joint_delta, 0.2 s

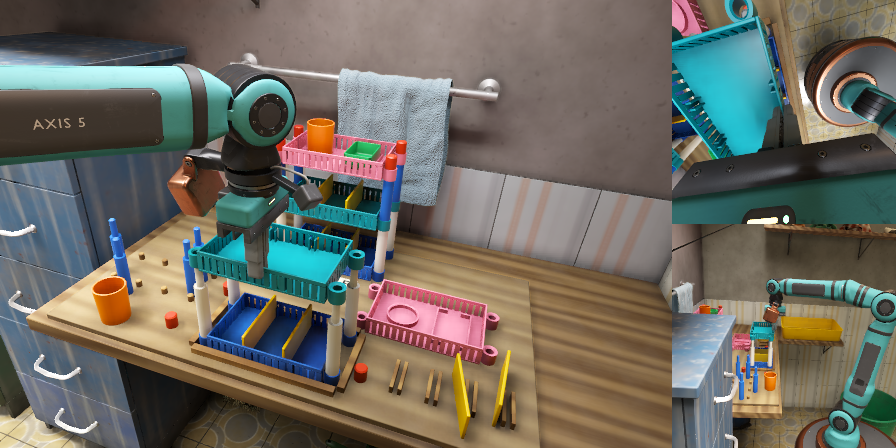R joints 20 -14 108 0 86 -124, 490 -157 208, 0 0 -100, -97 -24 0, 2. Camera 111 -514 563, 75 46 -48, 55 -84 5

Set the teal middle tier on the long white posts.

R501499506501493499498
